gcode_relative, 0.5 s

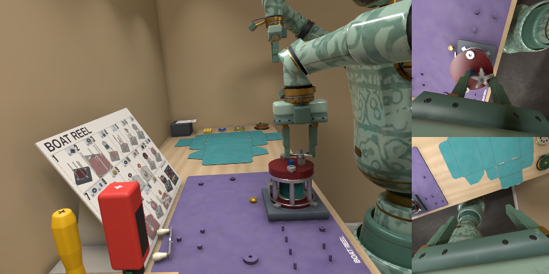R 391 -238 371, 0 0 -100, 0 -100 0, 110. L 367 266 149, 0 0 -100, -100 -5 0, 45. Base. Camera 446 907 358, 21 -95 -24, -98 -19 -10

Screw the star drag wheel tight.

T2 G91 G1 X-1.6 Y-3.8 Z-0.2 A0.4 B0.0 C-61.8 S36.0
